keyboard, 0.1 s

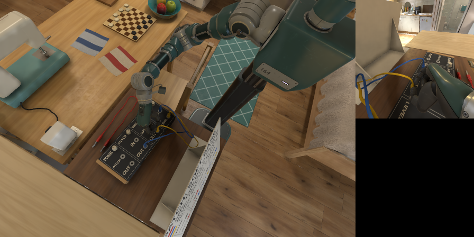R 4 721 236, 52 81 -26, -43 -1 -90, 1, tips 19 34 107, 19 55 106, 6 44 63, -10 42 57, -22 41 51. Base. Camera 796, 13 92 37, 99 -13 0

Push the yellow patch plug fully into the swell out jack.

> a1 r2 z2 thumb 0 -1 0 index 0 1 0
